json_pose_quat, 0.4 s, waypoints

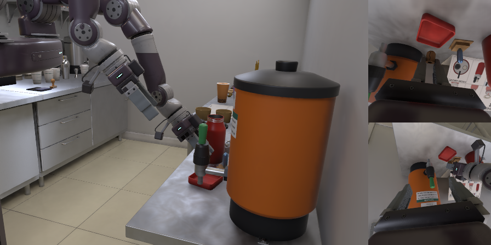R 430 -183 264, 64 1 -77, -2 100 0, 94. L 599 -62 101, 63 -29 -72, 43 90 1, 21. Base. Camera 434 -897 430, 11 96 -27, 99 -10 4
{"right": {"position": [0.430, -0.183, 0.264], "rotation": [0.342, -0.008, 0.940, 0.003], "gripper": 0.094}, "left": {"position": [0.599, -0.062, 0.101], "rotation": [0.366, 0.205, 0.905, -0.079], "gripper": 0.021}, "base": [0.000, 0.000, 0.000]}

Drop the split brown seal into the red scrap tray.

{"left": {"position": [0.603, -0.065, 0.070], "rotation": [0.365, 0.204, 0.905, -0.079], "gripper": 0.017}}
